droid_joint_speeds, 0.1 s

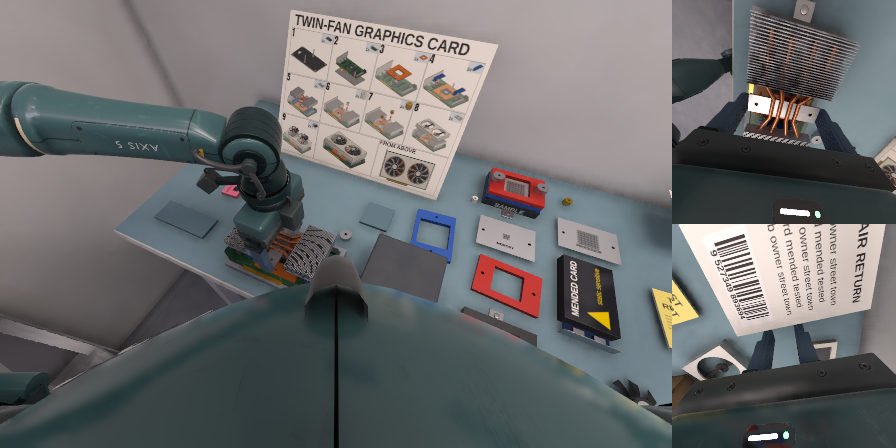R joints 68 79 -79 44 95 -79 -101, 356 -717 41, 1 0 -100, 91 -41 1, 28. L joints 91 34 -102 120 -95 80 -28, 356 95 66, 0 0 -100, 91 -41 0, 92. Torso joints 358. Base. Head 0 54. Camera 102 0 473, 58 0 -81, 0 -100 0

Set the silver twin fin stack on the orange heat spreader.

[0.00, 0.00, 0.00, -0.01, 0.00, 0.00, 0.00, 0.74, -0.06, -0.05, -0.04, -0.04, -0.07, -0.04, -0.07, 0.24, 0.000, 0.000, 0.000, 0.00, 0.00, 0.00]
